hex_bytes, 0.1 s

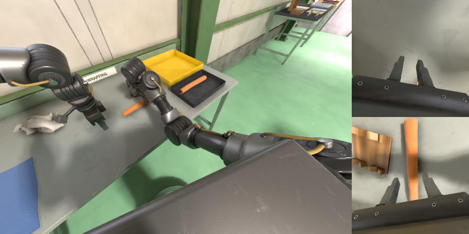R -197 448 497, -14 95 29, 78 29 -56, 51. L -326 436 299, 0 100 0, -67 0 75, 29. Base. Head -22 52. Camera 522, 0 79 62, 100 0 0

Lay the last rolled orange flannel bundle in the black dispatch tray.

7FE7FA8157B37A38AE8F7800800800800800800BC3800800800800800
